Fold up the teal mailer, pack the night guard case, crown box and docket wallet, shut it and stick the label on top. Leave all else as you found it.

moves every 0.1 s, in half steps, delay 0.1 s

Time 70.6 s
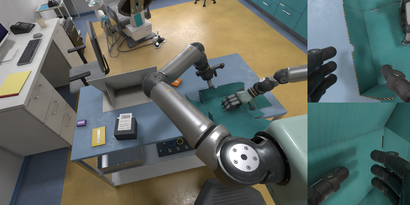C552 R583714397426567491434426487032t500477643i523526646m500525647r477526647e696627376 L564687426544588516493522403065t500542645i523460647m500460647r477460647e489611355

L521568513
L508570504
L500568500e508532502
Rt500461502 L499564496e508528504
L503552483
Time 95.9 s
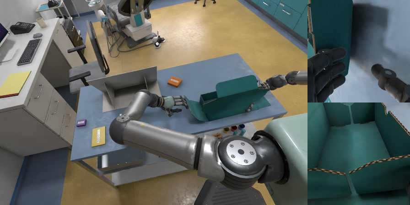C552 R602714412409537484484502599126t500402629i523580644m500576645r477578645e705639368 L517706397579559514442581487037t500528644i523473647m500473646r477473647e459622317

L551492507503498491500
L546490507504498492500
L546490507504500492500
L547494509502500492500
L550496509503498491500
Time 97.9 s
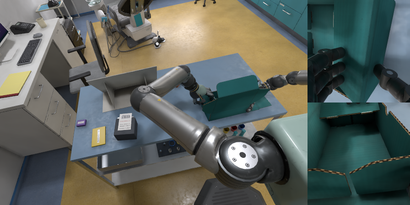C552 R603714412409537484484502599126t500402629i523579643m500576645r477578644e705639368 L552705405550587501415549480040t500531645i523473647m500473647r477472647e476616344

L513512498485506535500e580468564
L513512498484504537500t500496500
L513512498484504537500t500494500
L512512497485504535500t500493499r500503500
L511510498485504532500t500492499
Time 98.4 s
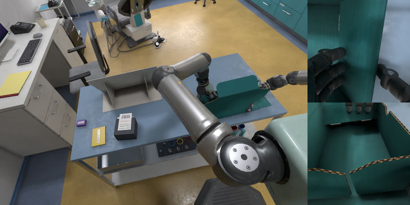C552 R603714412409537484484502599126t500402629i523579643m500576645r477578644e705639368 L554708405519597487404516479042t500533646i523473647m500473647r477473647e496608359

L508506497492502520500
L505504497t500490498
Lt500489498
Lt500488498
L502504496t500494498i500503499m500503499r500501500
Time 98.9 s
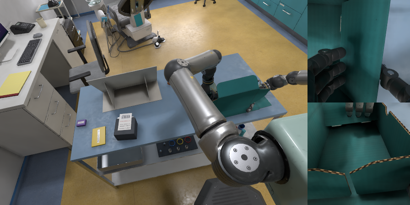C552 R603714412409537484484502599126t500402629i523579643m500576645r477578644e705639368 L554709405507598483402503480042t500533646i523473647m500473647r477474647e508606365

L499512496501500502500t500497499i500506500m500506500
L497522495502500503500t500498499
L494526495502500503500t500499500i500505500m500505500
L489526495503500505500i500505500m500499500r500499500
L489522495i500506500r500499500
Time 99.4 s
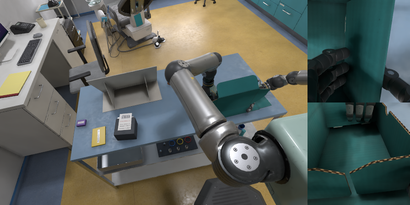C552 R603714412409537484484502599126t500402629i523579643m500576645r477578644e705639368 L554713405505599484402501480037t500533645i523479647m500478647r477474647e508608365

L489516495502500503500i500502500
L491508497t500487496i500506498m500508498r500507498
Lt500474491i500512495m500515495r500514496
L493502497t500466485i500517493m500520493r500519494
Lt500471487i500517493r500514496
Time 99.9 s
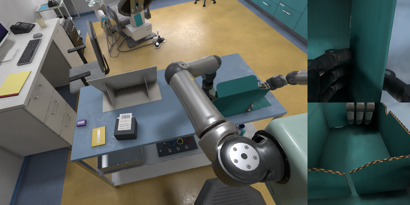C552 R603714412409537484484502599126t500402629i523579643m500576645r477578644e705639368 L552716404502599485402499480025t500525643i523483646m500482645r477480645e508610365

L499498498t500472487i500519493m500517494r500514496
Lt500475489i500518493m500517494r500513496
L503498498i500518493
hold
hold
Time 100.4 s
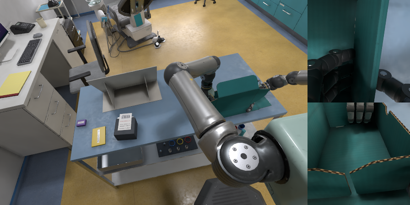C552 R603714412409537484484502599126t500402629i523579643m500576645r477578644e705639368 L551717404502599485402499480015t500519641i523488645m500487645r477486644e508610365

hold
L502496499502500489500
L499494498505500479500
L496494498506500477500
L494496499505498475500
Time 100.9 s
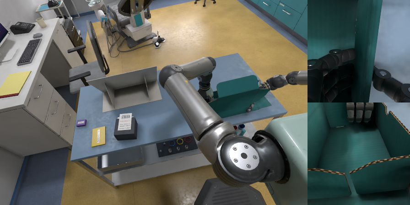C552 R603714412408537484484502599126t500402629i523579643m500576645r477578644e705639368 L551716404509599487402506479014t500518641i523488646m500487645r477486644e502611363

L494496499505498475500
L496498498506500477500t500479491i500518491m500516493r500511495
L496498498506500477500e460510477
L496496498504498478500
L497496499503500486500
